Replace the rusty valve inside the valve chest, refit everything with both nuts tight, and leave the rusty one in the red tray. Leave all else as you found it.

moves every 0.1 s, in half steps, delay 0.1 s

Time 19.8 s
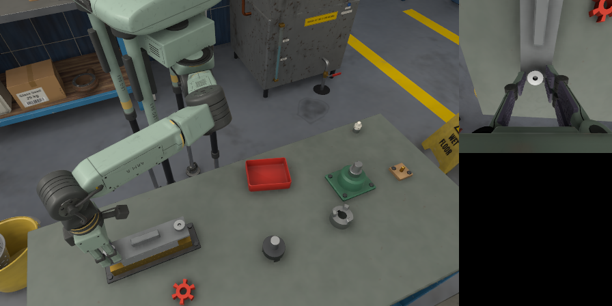C550 R421680321500600500544500410036e483627386

R500500502500550500500
R500500500500592500500
R500500500500614500500
R500500500500620500500
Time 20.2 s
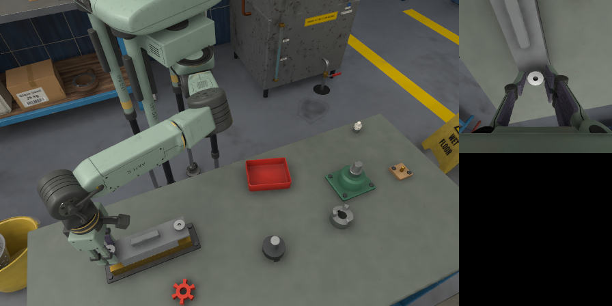C550 R421679321500600500499500400036e484628385

R500500500500618500500
R500500500500618500500
R500500500500620500500
R500500500500620500500
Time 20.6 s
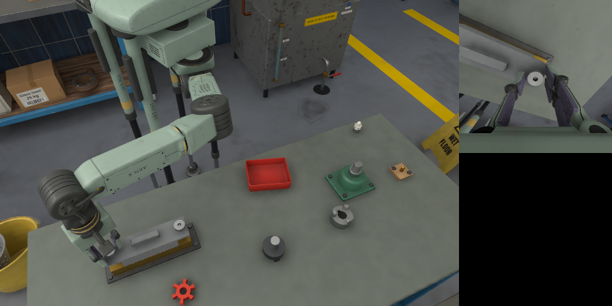C550 R421679321500600500422500438036e484632384

R500502500500618500500
R500500500500618500500
R500500500500620500500
R500500500500618500500
